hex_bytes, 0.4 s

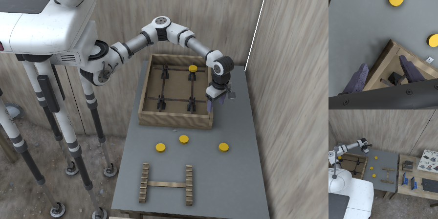R 238 941 917, 0 100 0, -76 0 -65, 68. Base. Camera 1070, 1 73 69, 100 -1 0

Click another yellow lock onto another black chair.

BF4A008998138047FD611800800800
